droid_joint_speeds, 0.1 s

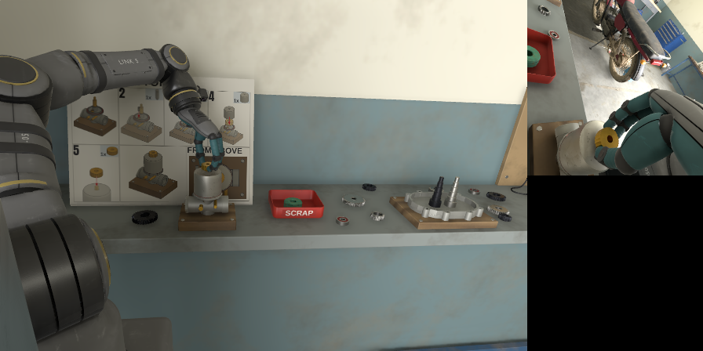R joints 144 -59 96 75 22 99 98, 448 -146 134, 0 0 -100, -77 -64 0, 19, tips 13 24 104, 20 56 105, 5 56 105. Torso joints 485. Base. Camera -227 -163 376, 92 -14 -36, -13 -99 6

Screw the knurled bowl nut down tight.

[0.03, -0.01, 0.01, -0.02, 0.02, 0.03, 0.07, 0.94, 0.000, 0.000, 0.000, 0.000, 0.000, 0.000, 0.000, 0.000, 0.000, 0.000, 0.000, 0.000, 0.00]
